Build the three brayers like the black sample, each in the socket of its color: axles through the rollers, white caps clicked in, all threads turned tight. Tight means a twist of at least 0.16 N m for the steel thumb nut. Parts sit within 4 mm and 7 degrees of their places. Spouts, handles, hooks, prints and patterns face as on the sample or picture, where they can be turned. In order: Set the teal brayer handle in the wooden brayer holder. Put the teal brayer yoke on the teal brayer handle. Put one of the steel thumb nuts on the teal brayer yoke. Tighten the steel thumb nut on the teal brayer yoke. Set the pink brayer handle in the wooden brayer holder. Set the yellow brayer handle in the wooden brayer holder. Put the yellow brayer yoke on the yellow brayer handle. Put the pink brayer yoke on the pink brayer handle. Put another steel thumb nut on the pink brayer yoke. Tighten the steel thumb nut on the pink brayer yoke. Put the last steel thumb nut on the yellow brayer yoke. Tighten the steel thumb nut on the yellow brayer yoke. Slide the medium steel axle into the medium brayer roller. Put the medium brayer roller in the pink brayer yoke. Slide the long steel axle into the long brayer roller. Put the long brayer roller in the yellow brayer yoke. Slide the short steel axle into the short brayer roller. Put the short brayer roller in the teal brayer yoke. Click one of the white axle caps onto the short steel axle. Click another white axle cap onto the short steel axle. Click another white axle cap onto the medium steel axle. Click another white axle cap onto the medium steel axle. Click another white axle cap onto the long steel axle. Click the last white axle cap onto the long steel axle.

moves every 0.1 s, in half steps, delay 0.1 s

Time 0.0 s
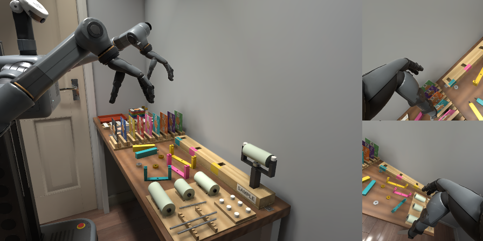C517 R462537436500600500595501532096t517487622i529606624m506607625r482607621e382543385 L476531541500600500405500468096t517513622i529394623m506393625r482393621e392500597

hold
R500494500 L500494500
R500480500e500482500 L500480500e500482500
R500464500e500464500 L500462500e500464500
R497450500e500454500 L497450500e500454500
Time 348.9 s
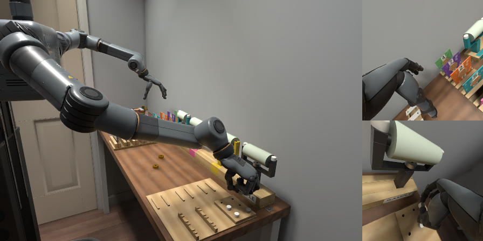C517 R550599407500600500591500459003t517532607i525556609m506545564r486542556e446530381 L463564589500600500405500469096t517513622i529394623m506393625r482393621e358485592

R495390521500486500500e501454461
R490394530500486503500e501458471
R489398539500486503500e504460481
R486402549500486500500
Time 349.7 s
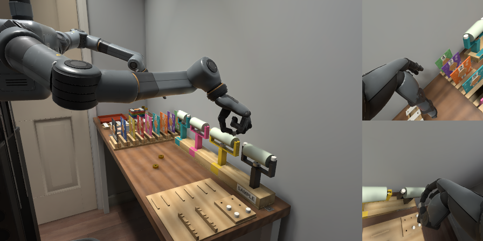C517 R544558428500600500598500479003t517532607i525556609m506545563r486543556e449516375 L463564589500600500405500469096t517513622i529394623m506393625r482393621e358485592

R471458598500486500500e523490529
R470470602500486500500
R469480604500486500500
R468492605502486501500
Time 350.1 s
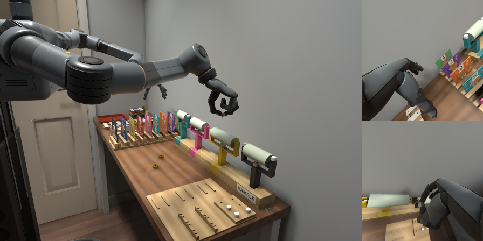C517 R537551449500600500599500489003t517532607i525556609m506545563r486543556e454515383 L463564589500600500405500468096t517513622i529394623m506393625r482393621e358485592

R468502605502484501500
R468508605500484500500t502507498i499492495
R468514605500486500500e518508557
R468522605502486501500e515508561
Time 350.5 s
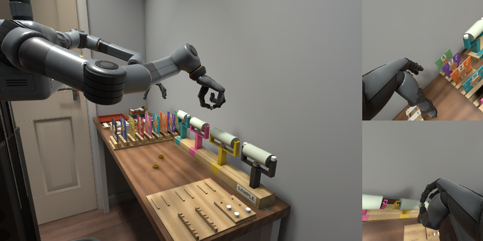C517 R530553472500600500600500500003t517532607i525556609m506545563r486543556e458518395 L463564589500600500405500468096t517513622i529394623m506393625r482393621e358485592

R469528604502486501500e511512563
R469532601500486500500
R470536599501486498500
R471542598501486498500
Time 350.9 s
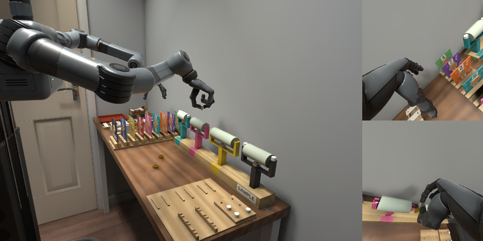C517 R524559494499600500599501511003t517532607i525556609m506545563r486543556e460521409 L463564589500600500405500469096t517513622i529394623m506393625r482393621e358485592

R472550593500486500500
R474550583500488500500
R477550565501490498500e493510547
R487540542501492498500
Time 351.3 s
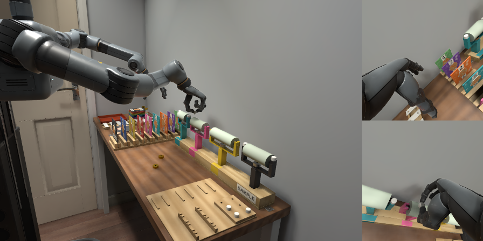C517 R518570512499600500598501520003t517532607i525556609m506545563r486543556e458524422 L463564590500600500405500468096t517513622i529394623m506393625r482393621e358485592

R493526520
R498512506
hold
hold
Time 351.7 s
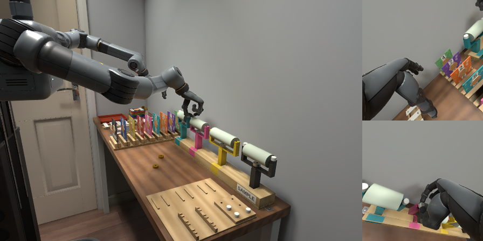C517 R517574514500600500598500522003t517532607i525556609m506545563r486543556e457525425 L463564589500600500405500469096t517513622i529394623m506393625r482393621e358485592

hold
R500502500
R500506500
R500508500
R500510500
R500510500
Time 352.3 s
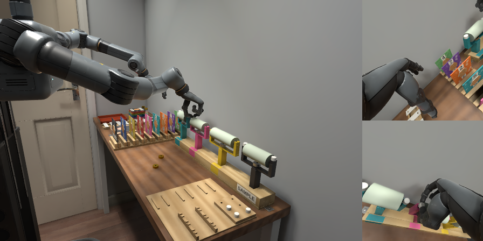C517 R517575514500600500598500521003t517532607i525556609m506545563r486543556e457525425 L463564589500600500405500469096t517513622i529394623m506393625r482393621e358485592

R500510500
hold
R500504497
hold
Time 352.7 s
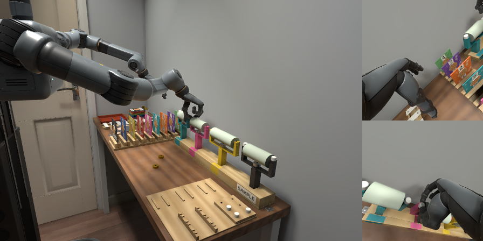C517 R517576515500600500598500522003t517532607i525556609m506545563r486543556e457526425 L463564590500600500405501469096t517513622i529394623m506393625r482393621e358485592

Rt503507498 L501500498
hold
Rt502504499i500496498
Rt499500500i500500501
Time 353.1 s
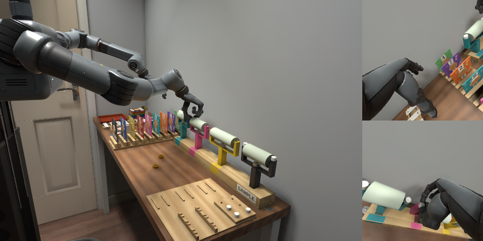C517 R517576515500600500598500522003t517531607i525556609m506545563r486543556e457526425 L463564589500600500405500468096t517513622i529394623m506393625r482393621e358485592

Rt499499500i500501500
Rt499498500i500502500
Rt500498500i500503500
Rt500497500i500503500
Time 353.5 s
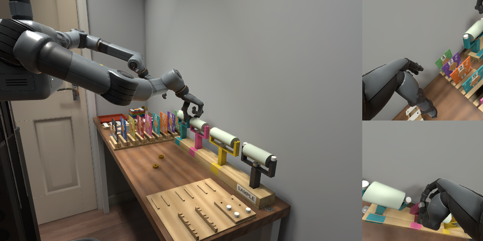C517 R517577514500600500598500522005t517530607i525558609m506545563r486543556e457526425 L463564589500600500405501469096t517513622i529394623m506393625r482393621e358485592

Rt500496500i500504500
Rt500499500i500504500m500499505r500499504
Rt500501500m500498507r500498506
Rt501502500m500499508r500498508
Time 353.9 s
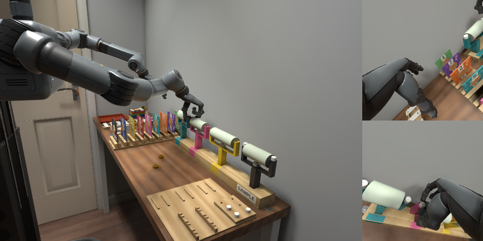C517 R517577514500600500598500522010t516527607i525562609m506544566r487542558e457526425 L463564589500600500405500469096t517513622i529394623m506393625r482393621e358485592

Rm500500506r500499506
Rm500501504r500500505
Rt500501500m500500503
Rm500500502
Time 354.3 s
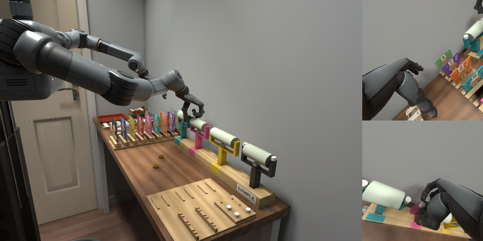C517 R517577514500600500598500522009t517528607i525563609m506544573r487540566e457526425 L464564589500600500405500469096t517513622i529394623m506393625r482393621e358485592

R500496500
R500490500
R499486502500498500500
R499484504
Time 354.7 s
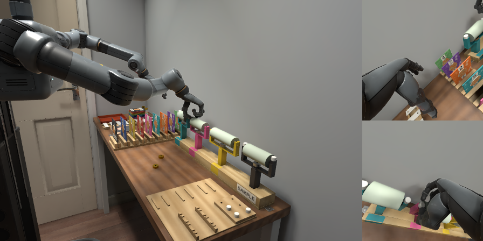C517 R517575514500600500598500522008t517529607i525563609m506544575r487541567e457525425 L463564589500600500405500469096t517513622i529394623m506393625r482393621e358485592

R499488504500498500500
hold
hold
hold
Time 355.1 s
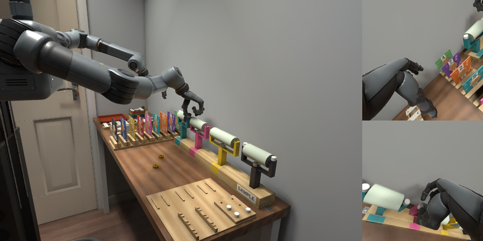C517 R517574515500600500597500523008t517529607i525563609m506544575r487541567e457525425 L463564589500600500405500469096t517513622i529394623m506393625r482393621e358485592

Rt500504500i499495499
hold
Ri499495500
Rt500503500i499495500
hold
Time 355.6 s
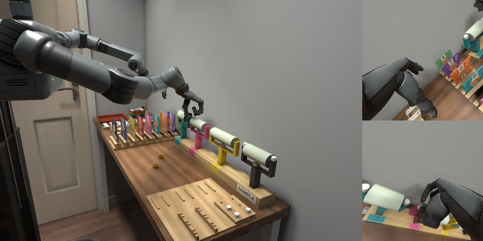C517 R517574515500600500597500523001t517533607i525558609m506544575r487541567e457525425 L463564589500600500405500469096t517513622i529394623m506393625r482393621e358485592

Rt500502500i499495500
Rt500503500i499495500
Rt500504500
Rt500504500i500497500
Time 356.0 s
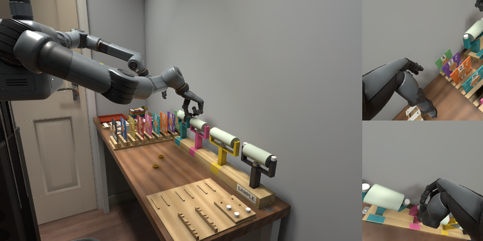C517 R517574515500600500597500523000t517536608i524552609m506544575r487541567e457525425 L463564589500600500405500469096t517513622i529394623m506393625r482393621e358485592

Rt500504500
Rt500504500
Rt500505500
Rt501502498i500497498
Rt501502498m500500497r500500498
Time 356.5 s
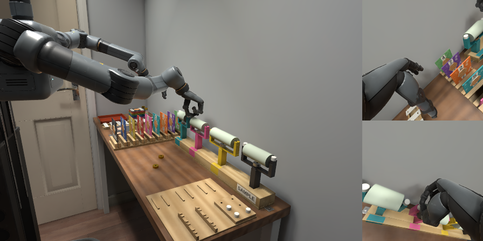C517 R517574515500600500597500523000t517540608i524551610m506544575r487541567e457525425 L463564589500600500405500469096t517513622i529394623m506393625r482393621e358485592

Rr500500497
R498502499m500500497
R500508500m500500497r500500497
R500512500
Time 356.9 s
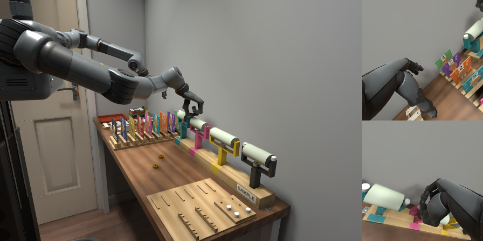C517 R517574515500600500597500523000t517539607i524550609m506544571r487541563e457525425 L463564589500600500405500469096t517513622i529394623m506393625r482393621e358485592

R500514500m500500498r500500498
R500518497t501505499i500495498
R501524496t501508497i499493496m500500497r500501498
R502528494499500502500r500500497
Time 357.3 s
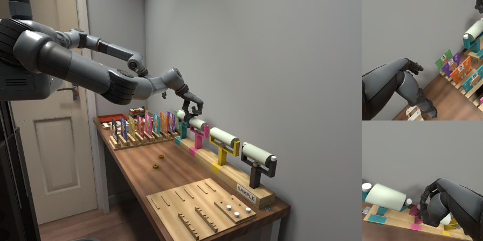C517 R517575516500600501597500523000t517539607i524550608m506544569r487541561e457526426 L463564589501600500405501468096t517513622i529394623m506393625r482393621e358485592

R502532494m500500497
R502534494m500500497r500501497
Rr500501498
Rm500501498
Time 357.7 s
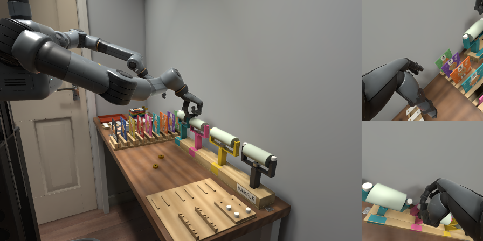C517 R517575516501600501597499524000t517539606i524550608m506544565r487542558e457526426 L463564589501600500405501468096t517513622i529394623m506393625r482393621e358485592

Rr500501499
Rm500501499
R503530492t501506498i500495497
R503522492t500498501i500503500m500499504r500499504
R504510491t500489502i501513501m500501507r500500506
R505490489t500485504i502516502m500499510r500498509
R508472476499498502500t499483504i501515502
